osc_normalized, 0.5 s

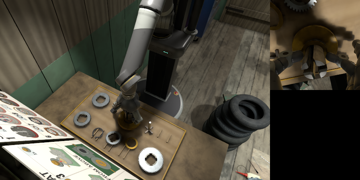R 591 101 54, -1 2 -100, -34 -94 -1, 50, tips 0 -38 163, 30 96 176, 0 35 164, -30 96 176. Camera 1004 364 861, -55 -31 -77, -51 86 2

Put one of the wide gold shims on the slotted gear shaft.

[0.004, -0.001, -0.005, 0.000, 0.000, 0.000, 0.28, 0.000, -0.100, 0.056, 0.000, 0.000, 0.000, 0.000, 0.144, 0.076, 0.000, 0.000, 0.000]
